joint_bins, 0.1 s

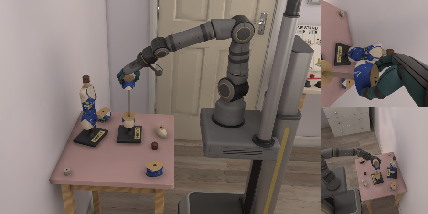R joints 51 -8 57 115 -24 27 -3, 503 12 1023, 17 -48 -86, 95 32 1, 45, tips 12 9 104, 20 69 105, 6 65 105. Torso joints 483. Base. Camera 343 1286 1627, 1 -87 -50, -100 -3 3

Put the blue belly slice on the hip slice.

139 137 142 135 97 122 156 98 128 128 128 128 128 128 128 128 128 128 128 128 128
